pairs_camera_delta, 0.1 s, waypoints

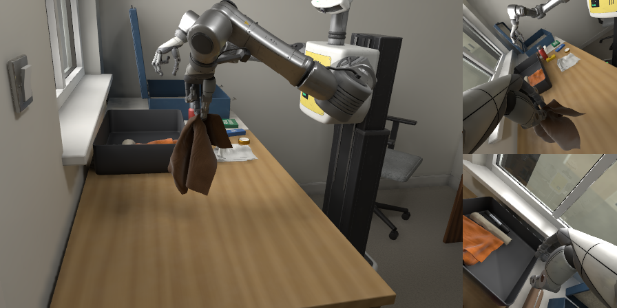R -270 -348 1603, -5 93 37, -94 8 -33, 39, tips 14 23 134, 26 78 135, 7 78 135, -11 43 71. L -74 -101 970, -5 93 35, 31 35 -88, 0, tips 18 -46 132, 25 -62 135, 7 -59 135, -11 -46 60. Base. Camera 551, 5 -93 -36

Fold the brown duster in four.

R: position x=+0 y=+0 z=+0 rotation rx=-0.5 ry=+0.2 rz=-0.1 grip=-1 thumb thumb_x=+0 thumb_y=+0 thumb_z=+0 index index_x=+0 index_y=+0 index_z=+0 middle middle_x=+0 middle_y=+0 middle_z=+0 ring ring_x=+0 ring_y=+0 ring_z=-1 | L: position x=+0 y=+0 z=+0 rotation rx=-0.1 ry=-0.2 rz=-0.4 thumb thumb_x=+2 thumb_y=-22 thumb_z=-10 index index_x=-3 index_y=+15 index_z=-6 middle middle_x=-1 middle_y=+12 middle_z=-6 ring ring_x=+0 ring_y=+0 ring_z=+0 | base forward=+0 left=+0 turn_left=+0.0
